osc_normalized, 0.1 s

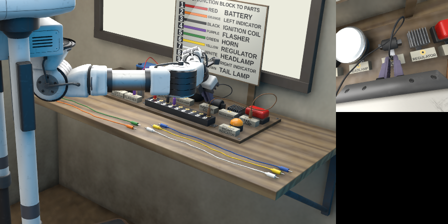R 907 162 63, 52 20 -83, 34 -94 0, 10. Base. Camera -218 -1372 727, 49 80 -36, 86 -51 5

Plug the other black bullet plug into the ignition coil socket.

[0.000, 0.000, -0.022, 0.000, 0.000, 0.000, 1.00, 0.000, 0.000, 0.000]
